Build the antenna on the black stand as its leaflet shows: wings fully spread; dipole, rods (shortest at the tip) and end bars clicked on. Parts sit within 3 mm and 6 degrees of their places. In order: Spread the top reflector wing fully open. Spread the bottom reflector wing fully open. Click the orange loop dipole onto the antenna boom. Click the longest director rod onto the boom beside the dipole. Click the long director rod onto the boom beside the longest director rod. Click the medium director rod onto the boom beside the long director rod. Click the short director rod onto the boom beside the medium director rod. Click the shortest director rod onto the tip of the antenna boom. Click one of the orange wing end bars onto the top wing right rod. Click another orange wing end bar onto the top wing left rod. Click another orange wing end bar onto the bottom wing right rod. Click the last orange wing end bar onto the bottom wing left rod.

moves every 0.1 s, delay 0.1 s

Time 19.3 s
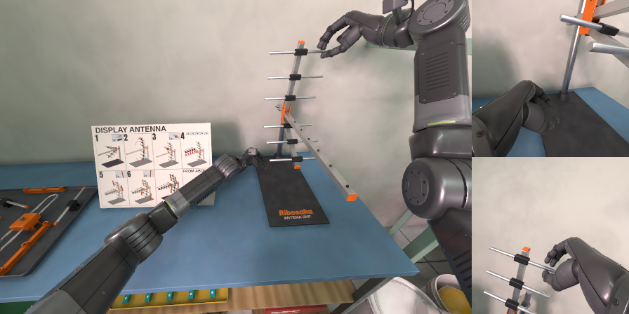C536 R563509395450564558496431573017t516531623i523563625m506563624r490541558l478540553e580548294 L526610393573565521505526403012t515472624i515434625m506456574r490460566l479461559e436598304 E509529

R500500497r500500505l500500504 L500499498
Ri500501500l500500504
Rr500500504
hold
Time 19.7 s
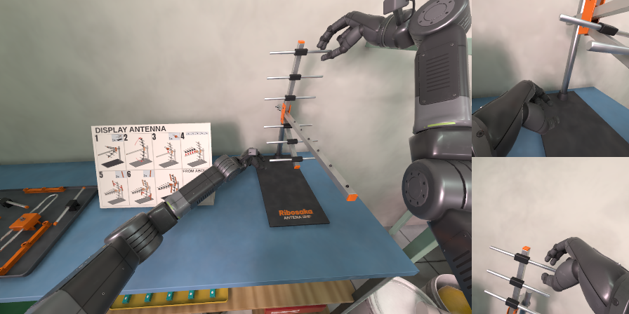C536 R563509394450564558496432573024t515527624i524566625m506566625r490540564l478539558e580548294 L527611393573565521505526403012t515472624i515434625m506456574r490460566l479461559e436598304 E509529

hold
R506490490 L491493489t500501500i500499500
R513483480499500500500 L484486479499500500500
R512489464497499501500 L481478472494500498500e473497496
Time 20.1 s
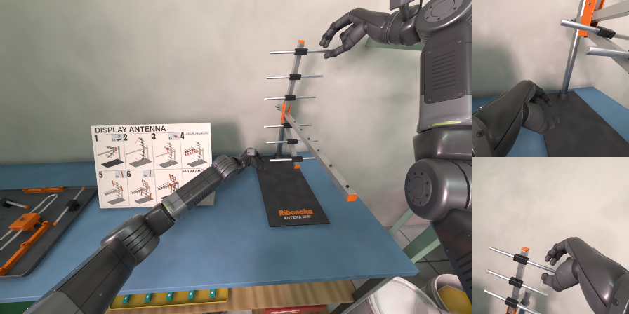C536 R566506390450565557496432573024t515528624i524566625m506566625r490540566l478539559e582548292 L523608388573565521505525403013t515473624i515433625m506456574r490460566l479461559e431599302 E509529

R507502451495499501500 L484472471488500497500t500501500e475489500
R504512447494498502500 L490472476484500497500
R503515448493498502500 L496474482482500497500
R503516448493498502500 L499475486481500497500
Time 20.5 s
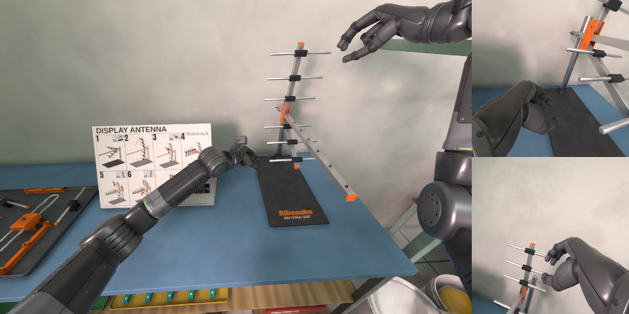C536 R568510369447567552497438578024t515528624i524566625m506566625r490540566l478539559e591561289 L518597378576564507507503400014t515474624i515433625m506456574r490460566l479461559e424594304 E509529

R502515447493497502500 L499475486481500497500
R501515446493497502500 L499476486482500497500
R501514446493497502500 L499476486482500496500
R501514446492497502500 L499477486481500496500
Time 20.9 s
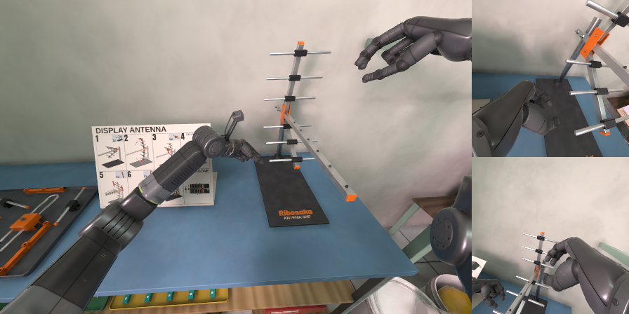C536 R569516348444570545497444583024t515528624i524566625m506566625r490540566l478539559e597570285 L518588373579561492507479403014t515474624i515433625m506456574r490460566l479461559e425589307 E509529

R501514449492497502500 L499477487482500497500t500498500i500502500
R501512458494498501500e518510484 L501479486482500497500t501493499i501506499r500500499
R501508470496498501500e520505482 L505483486484500497500t500498500i500501500
R500504483497498500500e512501489 L510493489490500498500
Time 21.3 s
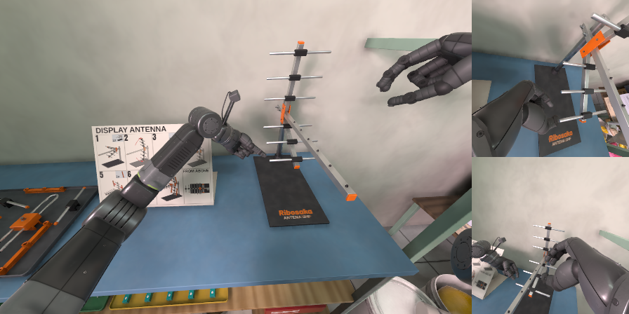C536 R570522329441572538496451587024t515528624i524566625m506566625r490540566l478539559e604576278 L519579366582552477506452412008t515470624i516437625m506456574r490460566l479461559e429583310 E509529

Re504499497 L514502492
L515509493499500500500l500500501
L514508494t500498500i500502500
L512506495t500496500i500504500
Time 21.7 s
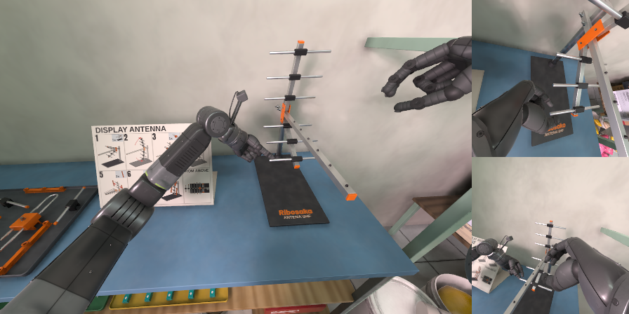C536 R570523326441573535495453588024t515528624i524566625m506566625r490540566l478539559e607576275 L525580363583550474505447416010t515471624i516435625m506456574r490460566l478461560e433583311 E509529

L508505495t500495500i500504500r500500501
L504502497t500496500i500504500
Lt500496500i500504500
Lt499496500i500504500
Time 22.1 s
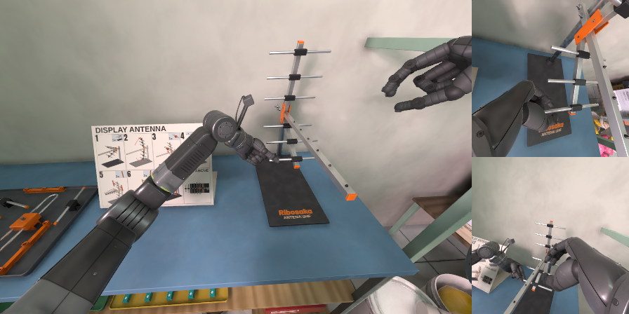C536 R570523326441573535495453588024t515528624i524566625m506566625r490540566l478539559e607576275 L529582362583550474505447415003t515466624i516440625m506456574r490460566l478461560e435584311 E509529

Lt500497499i500503499r500500499l501500499
Lt501489496i502511496m500500498r500500498l501500498
Lt502480492i503519492m500500497r500500497l501500497
L498503501502500500500t503476490i505523490m500500497r500500497e497500499
L498509503504501500500i504522490m500500497r500500497l500500497e496503498
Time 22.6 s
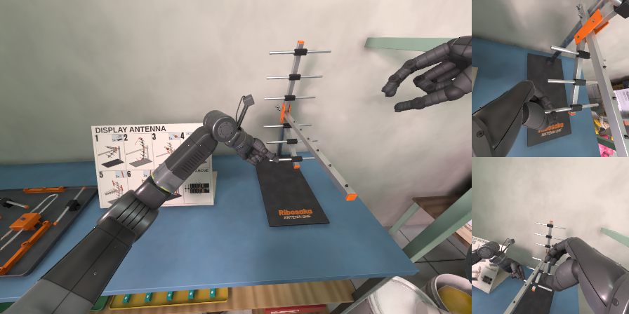C536 R570523326441573535495453588024t515528624i524566625m506566625r490540566l478539559e607576275 L529582362583550474505447415000t515462623i516444625m506456572r490460564l479461558e435584311 E509529

L498516506507501501500m500500497r500500497
L498520509509500501500t502477490m500500497r500500497l500500498
L498522513511500501500m500500497r500500497l501499498
L498524516512500502500
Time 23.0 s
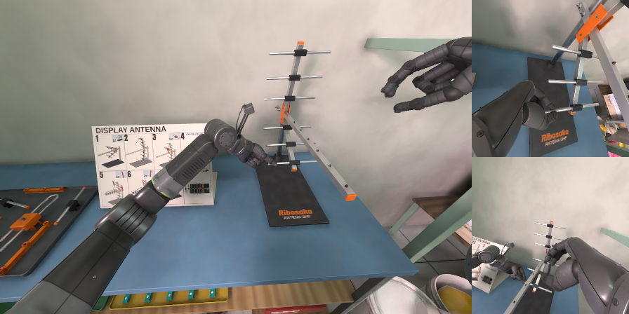C536 R570523326441573535495453588024t515528624i524566625m506566625r490540566l478539559e607576275 L528589365582553478505455411000t516461624i517445625m506456569r490460561l479461555e433587309 E509529

L498525520513500502500m500500497r500499497l500499498
L498525523514500502500t502478491i502520491m500500497l500500498
L497523526515500502500
L497520527515500502500t503479491i502518491m500499498r499499499l500499499
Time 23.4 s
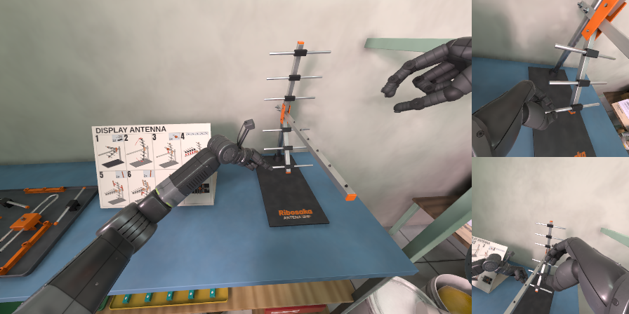C536 R570523326441573535495453588024t515528624i524566625m506566625r490540566l478539559e607576275 L528600374580559488505474404000t515462624i518446625m507456565r491459557l479459552e433592307 E509529

L498516527513500501500t502480492i500517492
L497513526512500502500t503481492i502515493r500498499l500499499
L497511523510500502500t505480492
L497508519509499501500
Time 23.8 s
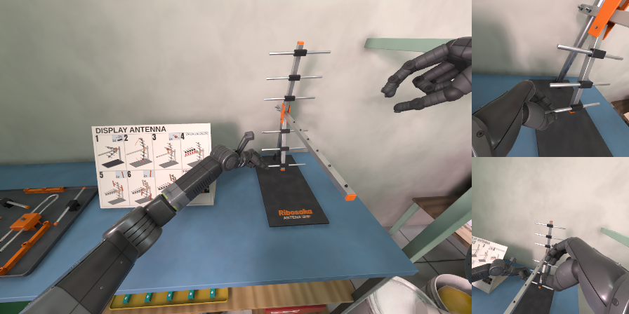C536 R570523326441573535495453588024t515528624i524566625m506566625r490540566l478539559e607576275 L527608387578562500505494400000t514462624i517446624m507455563r490458556l478458551e436594307 E509529

L498504514507499500500t504478491i501516493
L498502509504500501500r499499500
L499500504502500501500t503477490i499517492
Lt502482493i497512494
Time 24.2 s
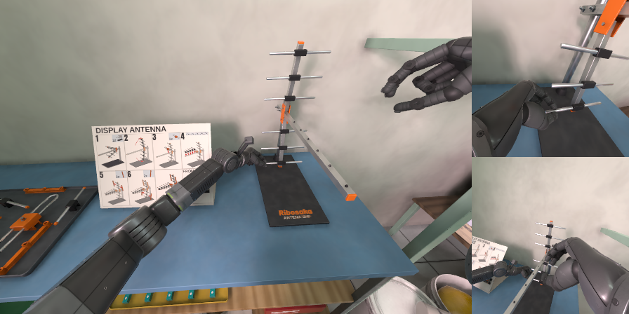C536 R570523326441573535495453588024t515528624i524566625m506566625r490540566l478539559e607576275 L527611394577563507505505400000t516463624i523448624m507455563r490457556l478458551e439594307 E509529

L499499500t500493498i497504498r501500500
L498500499499499499500t501500500i500496501e497498501
L498501499t502501500i501496501
L498500499499500500500i501496501
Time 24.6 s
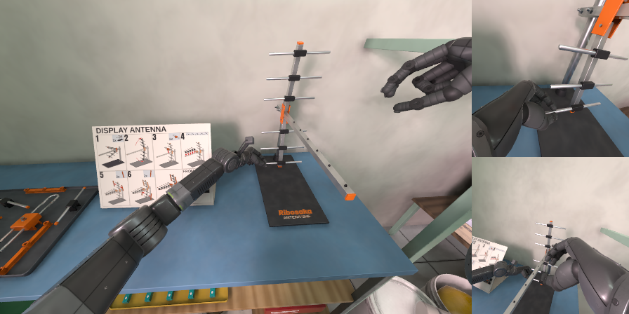C536 R570523326441573535495453588024t515528624i524566625m506566625r490540566l478539559e607576276 L527610394578563508506505400000t515465625i521447624m507455563r491457556l478458551e438593307 E509529

Lt500501499
Lt500506500i500493501m500501503r500502502l500501502
Lt499509500i497491501m500501506r499501504l500501503
Lt499506500i495492500m500500506r499501504l501503504
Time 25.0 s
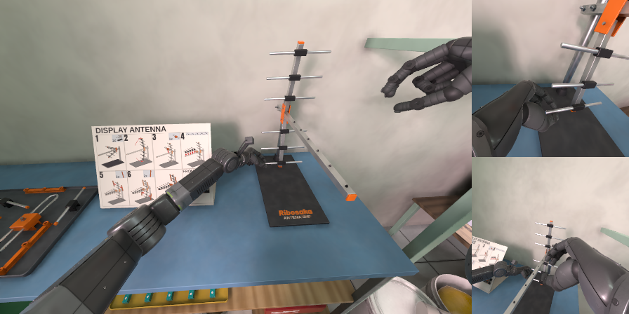C536 R570523326441572535495453588024t515528624i524566625m506566625r490540566l478539559e607576275 L527611394577563507506504400006t516469624i522441625m507455565r491458557l478459552e438593307 E509529

R498498499 Li496495500m500500506r500503504l501501505
R497498500 L499498499i497498500m500501505r500501505l500500503
Li498499500r500500505l500500503
L499498499m500500502
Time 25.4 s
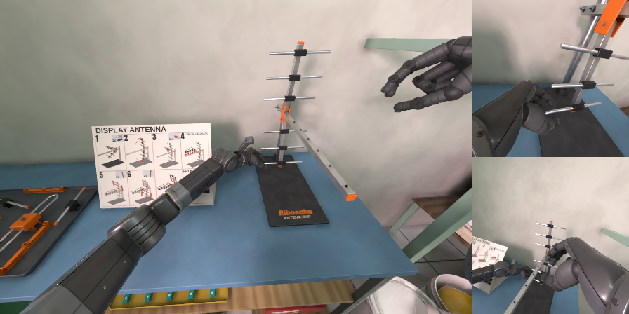C536 R569523326441573535495453588024t515528624i524566625m506566625r490540566l478539559e607576275 L527610394578563507506504400013t515473624i517434625m507456572r490460563l479460557e438593307 E509529

Lr500500502l500500502
hold
L493494498l500500501
L483486495
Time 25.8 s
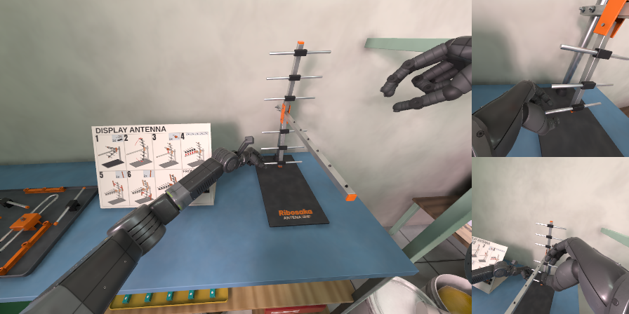C536 R569523326441572535495453588024t515528624i524566625m506566625r490540566l478539559e607576275 L526609393578563507506504400013t515473624i516434625m507456574r490460566l478461559e437593307 E509529

L475479486
L473475473502500502500
L473475463503500503500
L476476457504500503500
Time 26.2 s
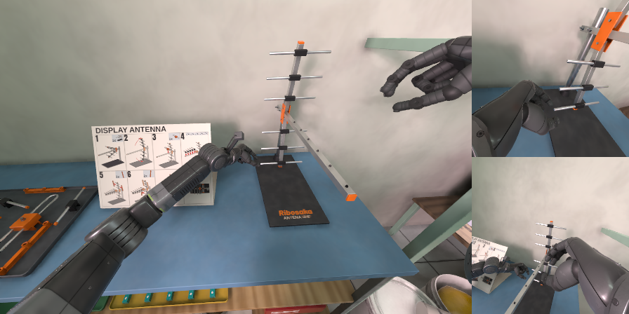C536 R569523326441572535495453588024t515528624i524566625m506566625r490540566l478539559e607576275 L515600383576564509506507400013t515473624i516434625m507456574r490460566l478461559e423594304 E509529

L477477455504500503500
L476478455503500504500e465497487
L472480457502499504500e465494486
L467482460502497503500e464494483
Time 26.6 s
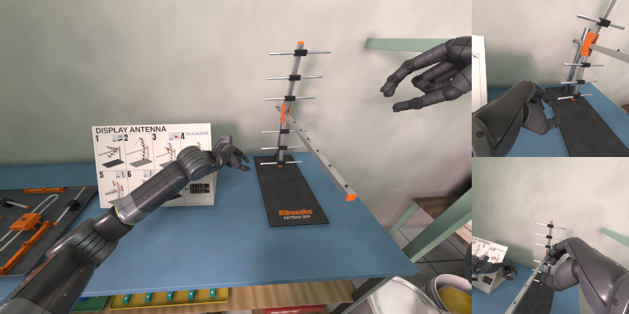C536 R569523326441572535495453588024t515528624i524566625m506566625r490540566l478539559e607576276 L504591365572568514508513401013t515473624i516434625m507456574r490460566l478461559e408594298 E509529

L461485465500495502500t500506500i499493500
L457489472498494501500t500512500i499488500
L453493478497492501500t500513500i500487500
L450496483496490500500i500492500
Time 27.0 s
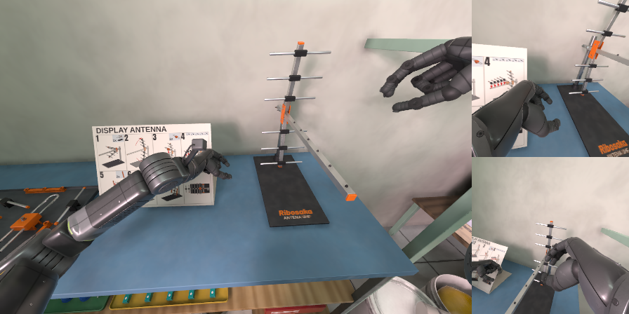C536 R569523327441572535495453588024t515528624i524566625m506566625r490540566l478539559e607576276 L488586354569569520516512402026t515481624i515425625m507456574r490460566l478461559e396592291 E509529

L447498487495489500500e461482469
L447500490495489499500e463478466
L447500492495488499500e465475464
L448500492495488499500
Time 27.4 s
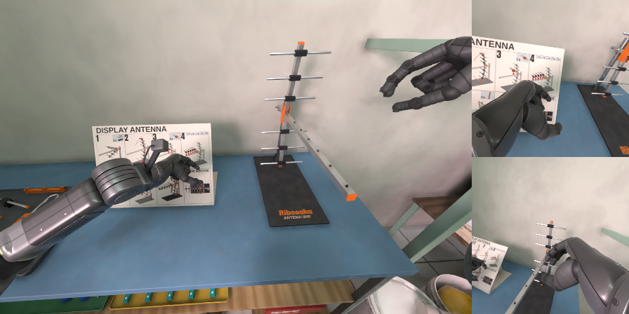C536 R569523327441573535495453588024t515528624i524566625m506566625r490540566l478539559e608576276 L462586349565570528535505406034t515487624i515419625m507456574r490460566l478461559e376582273 E509529

L448500493495488499500
L448500492494488499500
L447500492494488499500
L448500492495488500500
